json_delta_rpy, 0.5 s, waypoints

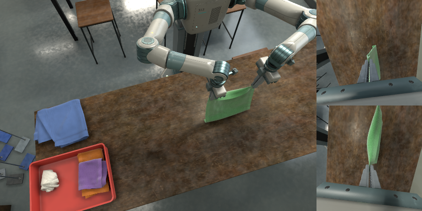R 640 -173 242, 0 7 -100, 100 -1 0, 4. L 641 75 242, 1 -7 -100, 100 -1 1, 4. Base. Camera 1034 -548 1238, -40 8 -91, 28 96 -4

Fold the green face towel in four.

{"right": {"position": {"x": -43.1, "y": 0.6, "z": -44.6}, "rotation": {"roll": 0.1, "pitch": 0.2, "yaw": 0.0}, "grip": 0.02}, "left": {"position": {"x": -43.2, "y": 0.7, "z": -44.4}, "rotation": {"roll": -0.1, "pitch": 0.3, "yaw": -0.1}}, "base": {"forward": 0.0, "left": -0.2, "turn_left": 0.0}}
